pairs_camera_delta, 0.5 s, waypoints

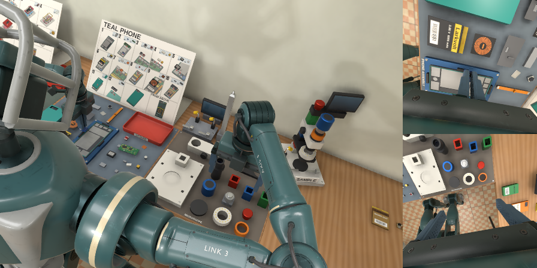R 83 107 790, -14 69 71, 91 38 -19, 110. L -432 -35 1138, -14 69 71, 40 -62 68, 5. Base. Camera 1675, 14 -69 -71

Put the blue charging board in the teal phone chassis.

R: position x=+0 y=+0 z=+0 | L: position x=+23 y=+69 z=-58 rotation rx=-0.4 ry=+0.0 rz=+0.0 grip=-5 | base forward=+0 left=+0 turn_left=+0.0
